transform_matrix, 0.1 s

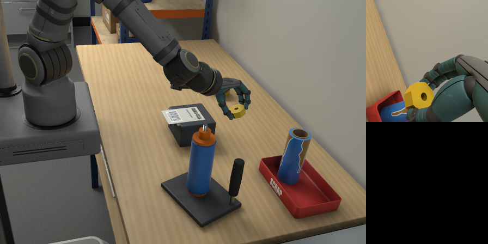R 505 -196 201, 42 -17 -89, 86 40 33, 34, tips 13 15 104, 20 62 105, 6 61 105. Base. Camera 71 -968 707, 30 79 -54, 95 -30 8
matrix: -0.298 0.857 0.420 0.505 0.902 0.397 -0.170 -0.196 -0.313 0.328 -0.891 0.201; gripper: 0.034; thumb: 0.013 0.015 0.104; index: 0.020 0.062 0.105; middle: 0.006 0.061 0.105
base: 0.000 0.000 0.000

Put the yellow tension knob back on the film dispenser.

matrix: -0.484 0.806 0.341 0.471 0.833 0.544 -0.102 -0.215 -0.268 0.234 -0.935 0.224; gripper: 0.019; thumb: 0.014 0.030 0.102; index: 0.019 0.055 0.104; middle: 0.005 0.053 0.103
